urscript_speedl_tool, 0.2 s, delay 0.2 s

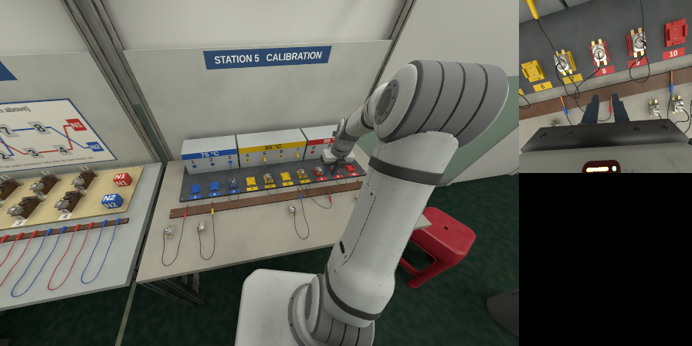R 302 541 514, 0 100 5, 100 0 2, 24. Base. Head 5 46. Camera 637, 0 72 69, 100 0 0

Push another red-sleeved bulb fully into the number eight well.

speedl(in_tool([-0.115, 0.019, 0.059, -0.02, 0.05, 0.22]), a=5)
rq_move(200)
set_base([0.000, 0.000, 0.00])
set_head([0.00, 0.00])
